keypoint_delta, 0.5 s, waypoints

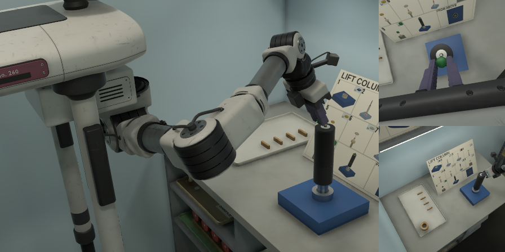R 278 539 1113, 39 90 20, 43 1 -90, 19. Base. Camera 819, -4 43 90, 100 8 0

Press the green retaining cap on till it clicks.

R511504506504499492496499507 B500500500
